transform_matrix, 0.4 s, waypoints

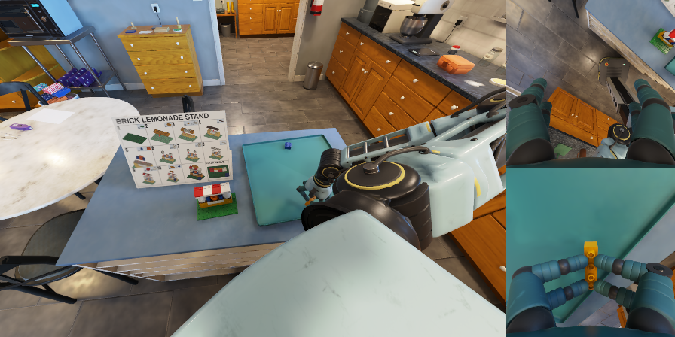R 184 -419 52, 0 0 -100, -100 -5 0, 6, tips 19 -10 109, 19 11 109, -19 11 109, -19 -10 109. L 353 353 565, 0 0 -100, 0 -100 0, 112, tips 19 66 131, 19 -66 131, -19 -66 131, -19 66 131. Base. Head -41 52. Camera 106 -50 646, 46 -40 -79, -66 -75 0
right matrix: 0.053 -0.999 -0.005 0.184 -0.999 -0.053 -0.001 -0.419 0.001 0.005 -1.000 0.052; gripper: 0.006; thumb: 0.019 -0.010 0.109; index: 0.019 0.011 0.109; middle: -0.019 0.011 0.109; ring: -0.019 -0.010 0.109
left matrix: 1.000 0.000 -0.001 0.353 0.000 -1.000 0.000 0.353 -0.001 0.000 -1.000 0.565; gripper: 0.112; thumb: 0.019 0.066 0.131; index: 0.019 -0.066 0.131; middle: -0.019 -0.066 0.131; ring: -0.019 0.066 0.131
base: 0.000 0.000 0.000
head: -0.722 0.915

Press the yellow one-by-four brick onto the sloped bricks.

right matrix: -0.171 -0.985 0.003 0.309 -0.985 0.171 0.002 -0.332 -0.002 -0.003 -1.000 0.108; gripper: 0.000; thumb: 0.019 -0.005 0.105; index: 0.019 0.004 0.103; middle: -0.019 0.002 0.103; ring: -0.019 -0.003 0.103
left matrix: 1.000 0.000 -0.003 0.355 0.000 -1.000 -0.001 0.353 -0.003 0.001 -1.000 0.565
head: -0.719 0.915
